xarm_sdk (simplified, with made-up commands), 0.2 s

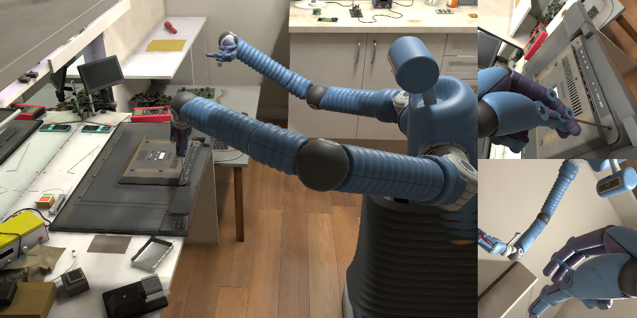R 848 -431 300, 52 84 14, -85 53 0, 34, tips 15 17 144, 24 66 142, 7 66 142, -8 32 70. L 880 120 167, 17 3 -98, -29 96 -3, 0, tips 15 -48 143, 23 -38 141, 6 -46 142, -9 -36 58. Camera 532 1428 952, 10 -85 -52, -99 -10 -3
right.set_servo_cartesian([848.2, -431.3, 300.4, -0.6, 81.8, 57.5])
right.set_gripper_position(252)
right.move_thumb(15.1, 16.6, 144.4)
right.move_index(23.6, 66.2, 142.3)
right.move_middle(6.7, 66.0, 141.7)
right.move_ring(-8.4, 31.6, 70.0)
left.set_servo_cartesian([879.9, 120.0, 167.2, -178.5, 10.0, -162.6])
left.set_gripper_position(0)
left.move_thumb(15.4, -47.8, 142.9)
left.move_index(23.5, -37.5, 140.8)
left.move_middle(6.4, -45.6, 142.3)
left.move_ring(-8.9, -36.0, 57.6)

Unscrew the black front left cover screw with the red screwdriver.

right.set_servo_cartesian([849.0, -431.3, 301.3, -0.8, 81.8, 57.3])
right.move_thumb(15.3, 16.7, 144.4)
right.move_index(23.6, 66.3, 142.3)
right.move_middle(6.6, 65.6, 141.9)
right.move_ring(-8.3, 31.4, 69.8)
left.set_servo_cartesian([874.3, 119.2, 151.5, -180.2, 9.7, -148.9])
left.move_thumb(18.1, -75.3, 133.8)
left.move_index(17.7, -26.1, 134.3)
left.move_middle(4.1, -25.9, 131.7)
left.move_ring(-8.8, -35.8, 58.2)
